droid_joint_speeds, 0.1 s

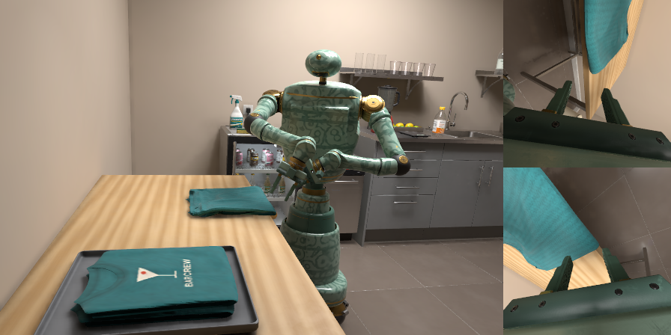R joints 84 7 -94 72 93 -116 -76, 569 -79 79, 27 -37 -89, 0 92 -39, 52. L joints 46 31 -75 117 60 -45 92, 360 -73 81, 14 -83 -54, 0 -54 84, 52. Torso joints 304. Base. Camera 1944 171 523, -94 -25 -24, -27 96 5

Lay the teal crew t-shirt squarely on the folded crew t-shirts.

[-0.06, -0.29, -0.28, -0.22, -0.22, -0.19, -0.18, 0.53, -0.58, -0.24, 0.24, -0.16, -0.81, 0.32, 0.12, 0.53, 0.000, 0.000, 0.000, 0.00]
